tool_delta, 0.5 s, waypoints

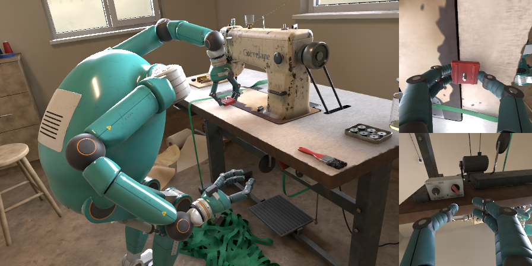R 80 481 744, 80 -14 59, -59 0 80, 26, tips 0 -22 145, 12 21 147, -12 21 147. L 71 363 1151, 14 99 9, -90 16 -40, 44, tips 0 30 145, 12 -31 146, -12 -31 147. Base. Camera 1150, -4 40 92, 99 11 0

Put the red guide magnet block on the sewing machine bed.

R500500500500500500501t500500501i500500499m500500499 L524473506492501493486t500476492i500520495m500522494 B500500500
